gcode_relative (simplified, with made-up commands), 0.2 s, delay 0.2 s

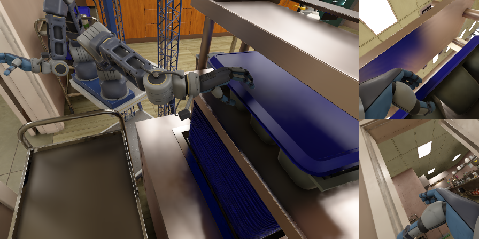R 608 38 1162, 91 39 12, 31 -86 41, 81, tips 13 -10 103, 18 89 104, 3 90 105, -11 90 102. L 249 844 1270, -56 66 -50, 37 -34 -86, 50, tips 13 -8 104, 18 -70 105, 3 -71 105, -10 -71 102. Camera 672 959 1551, -58 -42 -70, -64 77 7

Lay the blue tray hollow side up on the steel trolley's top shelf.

T2 G91 G1 X-1.6 Y2.4 Z-7.9 A0.0 B0.0 C0.0 S49.8
